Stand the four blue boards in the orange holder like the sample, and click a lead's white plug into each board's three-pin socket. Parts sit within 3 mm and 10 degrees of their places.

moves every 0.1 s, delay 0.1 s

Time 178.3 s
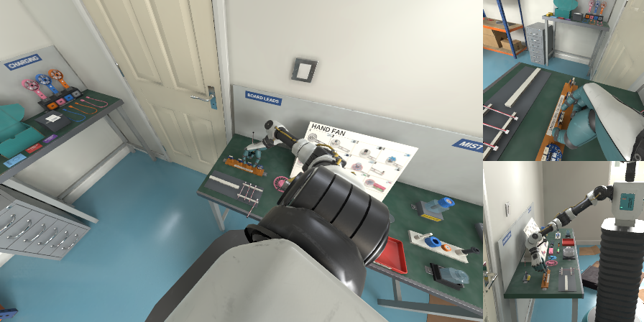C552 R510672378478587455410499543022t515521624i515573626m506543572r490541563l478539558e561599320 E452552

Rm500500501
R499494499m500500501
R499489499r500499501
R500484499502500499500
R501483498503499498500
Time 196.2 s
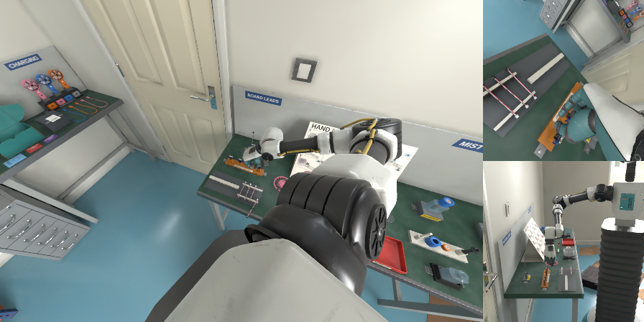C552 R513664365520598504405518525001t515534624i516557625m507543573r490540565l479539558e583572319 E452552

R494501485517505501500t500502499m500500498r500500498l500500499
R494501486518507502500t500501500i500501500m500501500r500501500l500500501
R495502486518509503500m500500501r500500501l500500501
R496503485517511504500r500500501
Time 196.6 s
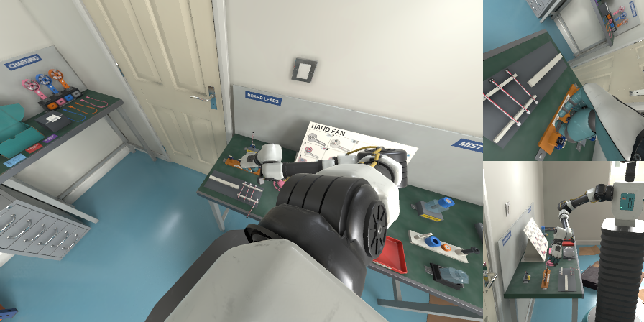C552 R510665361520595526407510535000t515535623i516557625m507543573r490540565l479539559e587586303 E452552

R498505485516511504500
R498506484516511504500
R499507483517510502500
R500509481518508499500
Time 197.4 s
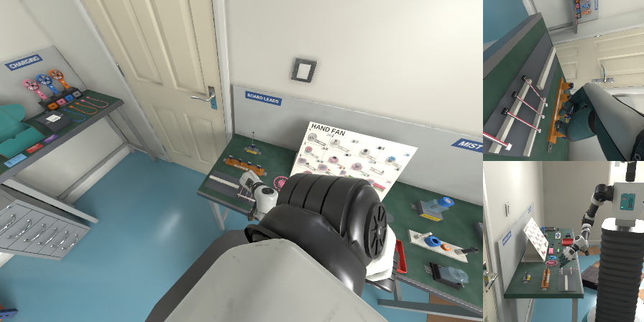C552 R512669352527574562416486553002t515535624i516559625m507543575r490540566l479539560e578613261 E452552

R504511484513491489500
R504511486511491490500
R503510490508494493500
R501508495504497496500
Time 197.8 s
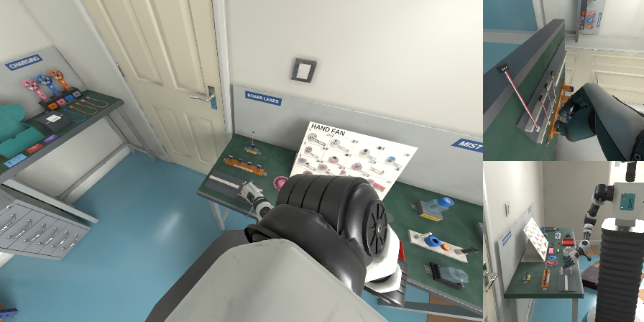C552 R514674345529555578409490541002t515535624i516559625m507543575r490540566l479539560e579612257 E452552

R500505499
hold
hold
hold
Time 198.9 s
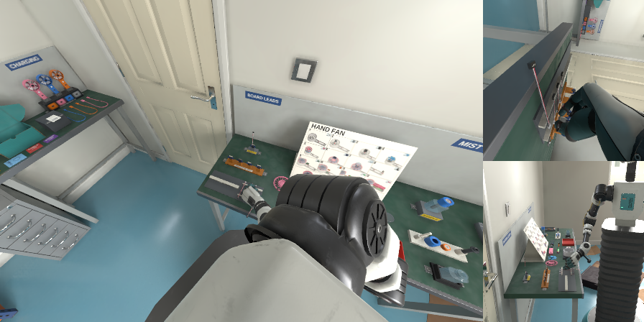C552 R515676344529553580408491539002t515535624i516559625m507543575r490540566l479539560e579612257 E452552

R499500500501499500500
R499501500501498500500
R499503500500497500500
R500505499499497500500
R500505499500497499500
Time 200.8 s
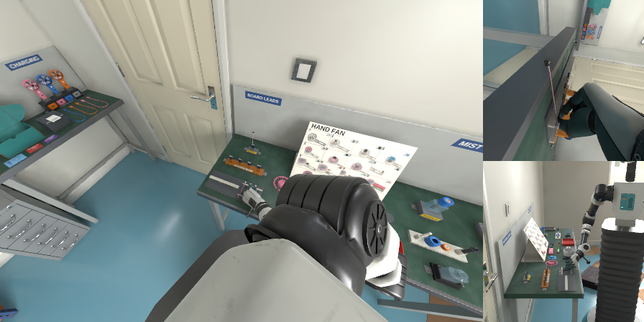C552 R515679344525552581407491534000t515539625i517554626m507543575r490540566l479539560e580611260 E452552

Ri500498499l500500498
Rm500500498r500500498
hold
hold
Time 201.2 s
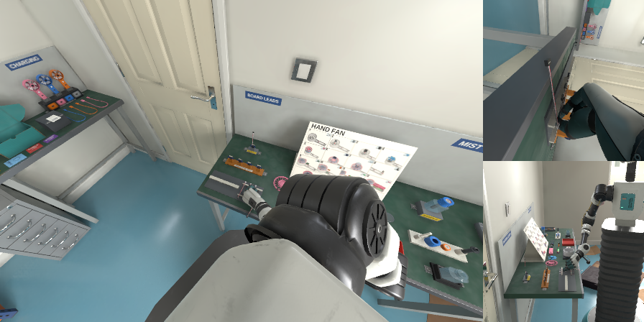C552 R515679344525552581407491534000t515538624i516554626m507543572r490540564l478539558e580611260 E452552

hold
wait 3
R499498500t501504499i500497499m500500499r500501499l501500499
R499497500m500500498r500501498l501500498
R499495500t501505499i501496499m500500497l500501498
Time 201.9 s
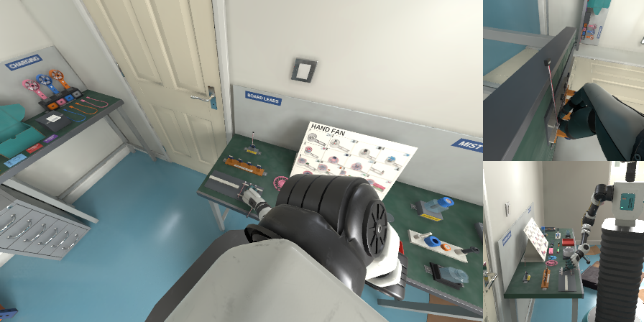C552 R515679344525552581407491534000t515539624i516554626m507543571r490541563l479539557e580611260 E452552

R498494500r500500498
R498494500
R498495499
R499497499
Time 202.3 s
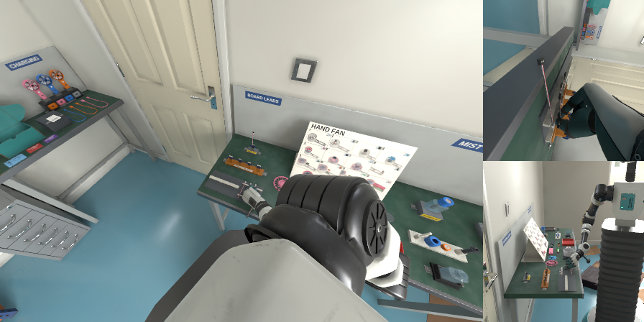C552 R515677344525553581407491534000t515539624i517554626m507543569r490541561l478540556e580611260 E452552

R499498500500500500500
hold
R499499500
hold
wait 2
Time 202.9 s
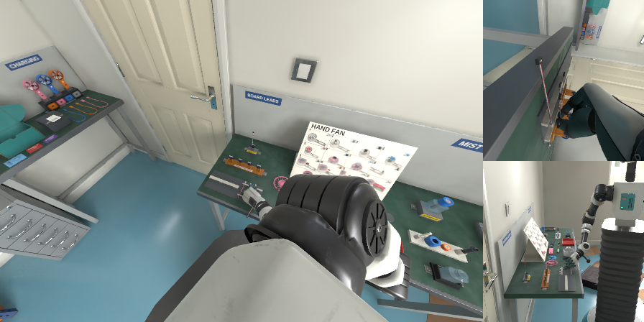C552 R515677344525553581407491534000t515539624i517554626m507543569r490541561l478540556e581610260 E452552

R496495504497501502500
R493490510494502505500
R488483517490503508500
R486479521487504510500
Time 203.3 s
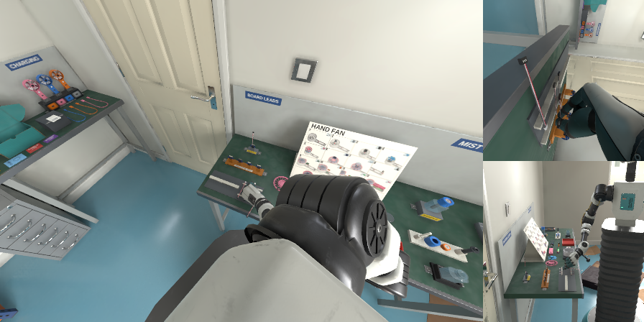C552 R513674348523560576408488538000t515539624i517554626m507543569r490541561l478540556e581611262 E452552

R484478523486503510500
R485480522486501509500
R485482523485500509500
R485482524485499509500
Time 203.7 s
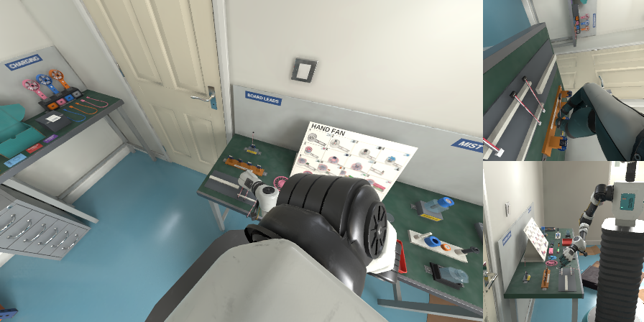C552 R507667356515577562411484542000t515539624i517554626m507543569r490541561l478540556e581611270 E452552

R484483525484498508500
R483484526483496507500
R482486527482495507500
R483487527483495506500
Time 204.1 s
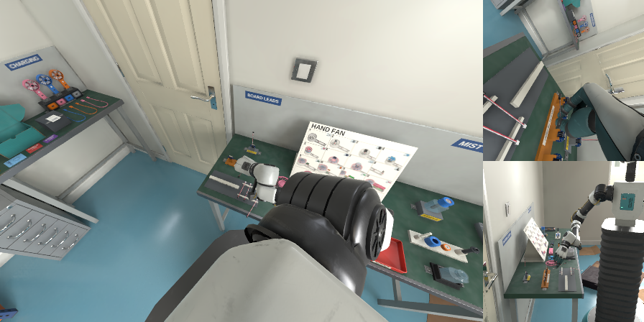C552 R500662364504590543411484542000t515539624i517554626m507543569r490541561l478540556e581605287 E452552

R483489526483495506500
R484490526483496506500
R484492526482496507500
R485494526483497508500
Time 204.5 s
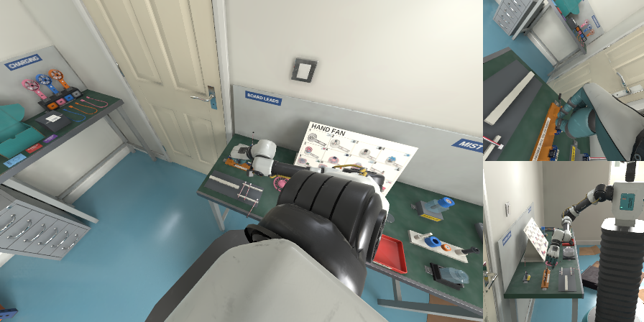C552 R494659372495597524410486540000t515539624i517554626m507543569r490541561l478540556e580599301 E452552

R486496525483498509500
R486497523483499510500
R486497522483499510500
R487499520484500511500
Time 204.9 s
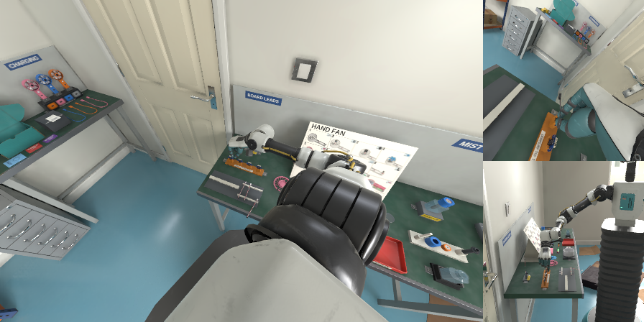C552 R488658382482598500410484541000t515539624i517554626m507543569r490541561l478540556e572598313 E452552

R488500518486500510500
R490502514488500509500
R493503508492500506500t502503499l501500499
R497504503
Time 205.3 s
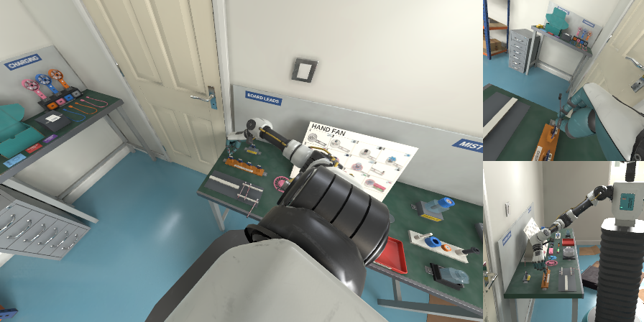C552 R483659388469593481413480544000t516539624i517554626m507543569r490541561l479540555e557603319 E452552

R499502500
hold
hold
hold
hold
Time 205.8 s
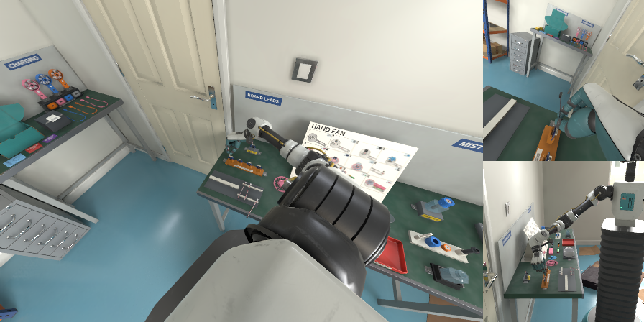C552 R483660389468593481413480544000t517539624i517554626m507543569r490541561l479540555e556603320 E452552

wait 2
R500498498
R501498497
hold
Rt499504499i500496498
hold
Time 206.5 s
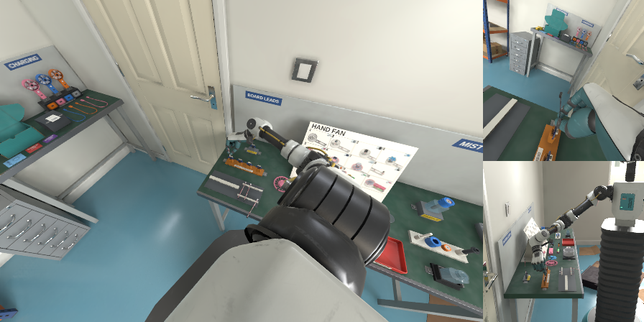C552 R484660388468593481413480545000t517539624i517554626m507543569r490541561l479540555e557603319 E452552

hold
R499499498503501501500
R500501497506502503500
R501502496509502504500
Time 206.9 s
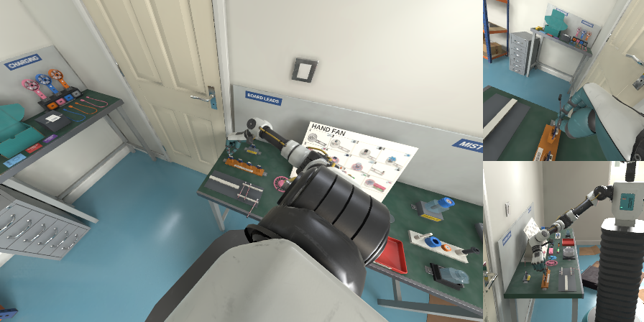C552 R483660388468593482413479545000t516539624i516554625m507543569r490541561l479540555e557603319 E452552

R502502496510502505500
R501502496507502504500
R500502497
R499501498501500500500
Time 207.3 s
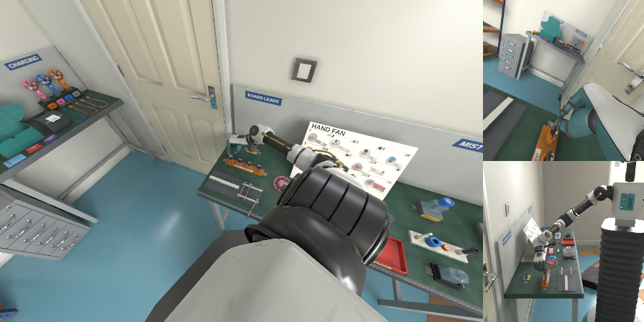C552 R484662387462592494416468544000t516539624i516554625m507543569r490541561l479540555e563603316 E452552

hold
R500499498
R500499497
R500499497499500500500
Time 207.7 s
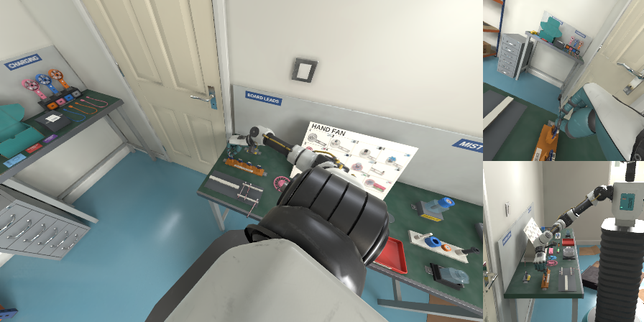C552 R484663387462592494416468544000t516539624i516554625m507543569r490541561l479540555e563603315 E452552

R500498499497500500500
R499498501494499499500
R499498503491499499500
R498499503490499499500
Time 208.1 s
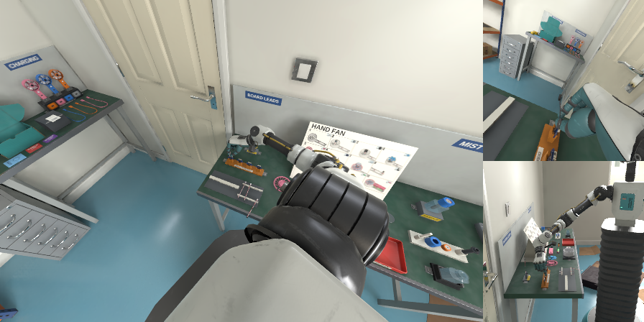C552 R484663387462592489416471545000t516539624i516554625m507543569r490541561l479540555e560603317 E452552

R499499503490499498500
R499498503491499498500
R499498503491499498500
R499499504491499499500
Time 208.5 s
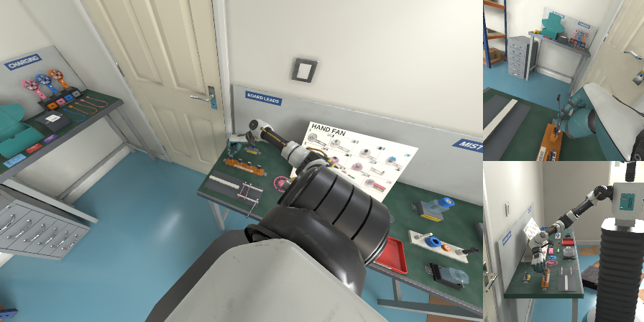C552 R484663388464591477415478547000t516539624i516554625m507543569r490541561l479540555e556604319 E452552

R499499504491499499500
R499499503491500499500
R499499502492500498500
R499499502494500498500
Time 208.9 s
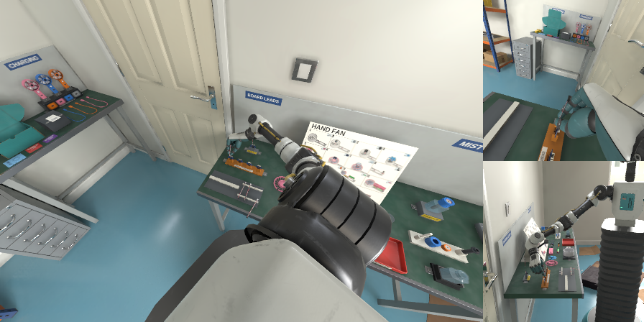C552 R484663390465587464414486549000t516539624i516554625m507543569r490541561l479540555e546604324 E452552

R499499502496500499500
R499499500497500500500
R500498499
hold
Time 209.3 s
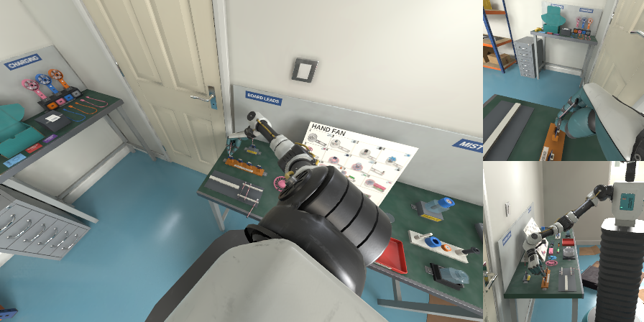C552 R484663390466585459414490550000t516539624i516554625m507543569r490541561l479540555e542603326 E452552

hold
hold
R500497498
R500496498
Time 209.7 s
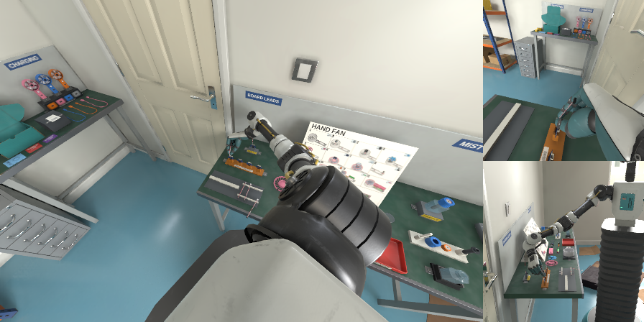C552 R484663390466585459414490549000t516539624i516554625m507543569r490541561l479540555e543603326 E452552

R500495498501500500500
R500494498502500500500
R500494497506500501500
R500494495511501501500
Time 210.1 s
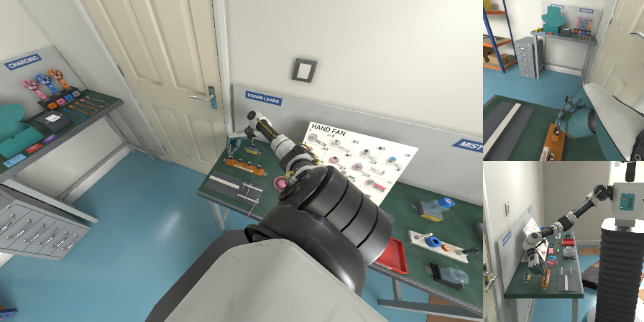C552 R484662390467585460414489549000t516539624i516554625m507543569r490541561l479540555e544603325 E452552

R500495492516501502500
R500495491519501503500
R500496491517501503500
R500497493512501502500
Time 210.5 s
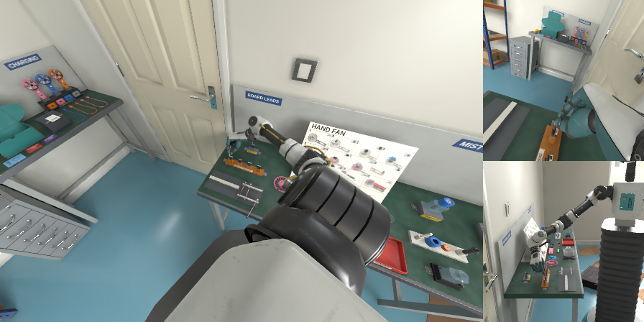C552 R484661388464591481415476546000t516539624i516554625m507543569r490541561l479540555e559602319 E452552

R499498496507501501500
hold
hold
hold
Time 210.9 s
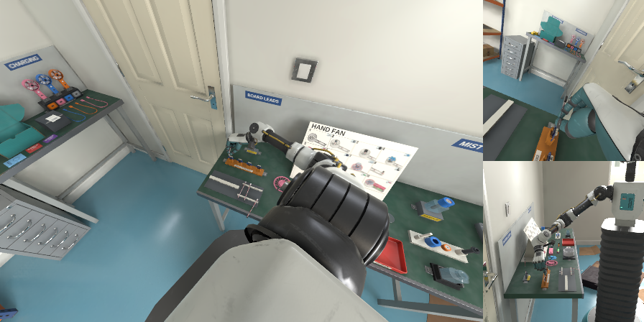C552 R484660388462592489416471545000t516539624i516554625m507543569r490541561l479540555e562602317 E452552

hold
hold
Rt501505498i500497499
hold
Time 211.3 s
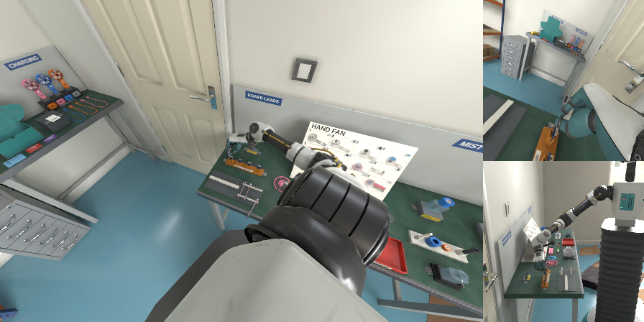C552 R484660388462592489416471545000t516539624i516554625m507543569r490541561l479540555e562602317 E452552

hold
hold
hold
R500500498503500498500
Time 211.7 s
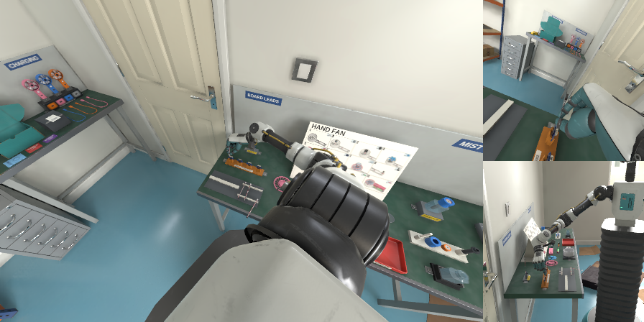C552 R484660388462592489416471545000t516540624i516554625m507543569r490541561l479540555e562602317 E452552

R500501498506501497500
R500502496508501496500
R499502496509501496500
R499502496507500497500
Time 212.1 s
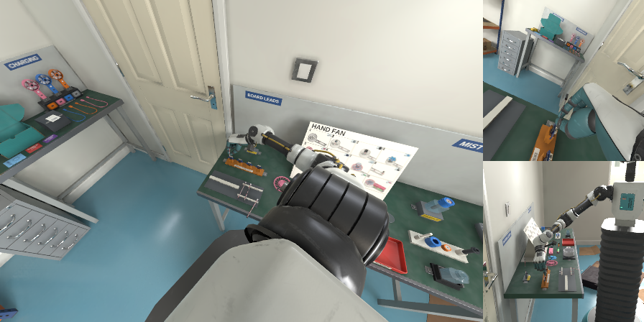C552 R484661388466594495415471544000t516540624i516554625m507543569r490541561l479540555e563603315 E452552

R499501498504500498500
R500500499
R500500498
hold
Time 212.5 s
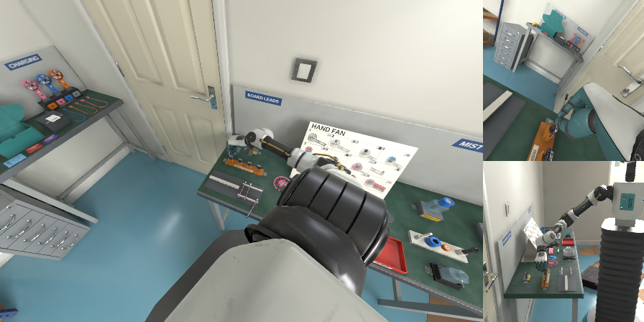C552 R484663387469595502414471542000t516540624i516554625m507543569r490541561l479540555e564604314 E452552

R500499497
R500499497499500500500
R500499498497500499500
R499498501494499499500
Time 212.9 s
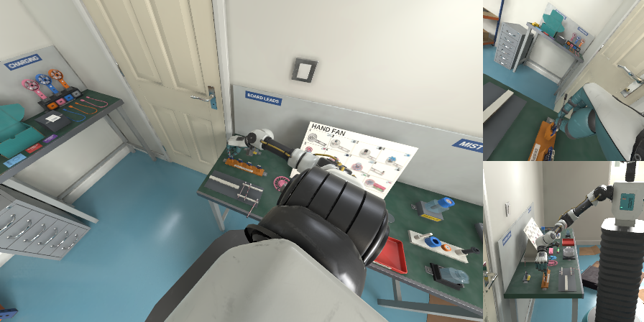C552 R484663386469595501414471542000t516540624i516554625m507543569r490541561l479540555e564604313 E452552

R498498503491499499500
R498498504490499499500
R498498504490499498500
R499498504490499498500
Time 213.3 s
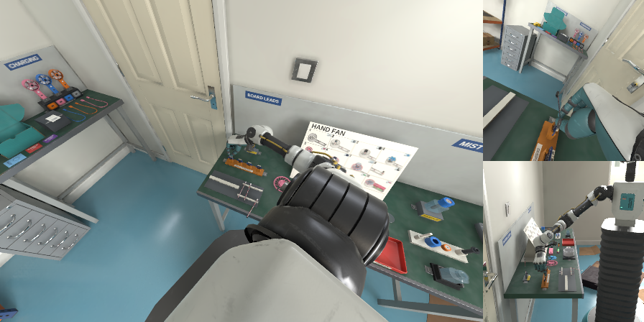C552 R484663387470595491413477544000t516540624i516554625m507543569r490541561l479540555e560604316 E452552

R499498503490499499500
R499499503491499499500
R499499503492499498500
R499499503492500498500t500503499i501496499
